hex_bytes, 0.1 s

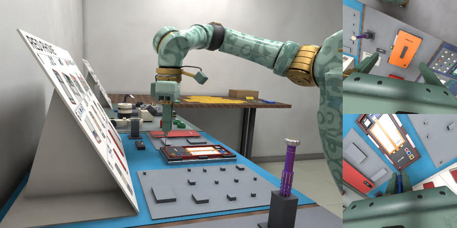R -5 145 625, 0 100 1, -16 1 -99, 13. L 232 -14 150, 0 100 0, 40 0 -91, 110. Base. Camera 221, 1 18 98, 100 -5 0

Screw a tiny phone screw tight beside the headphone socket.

80180580D8067FFAD3FF3800800800800800800000800800800
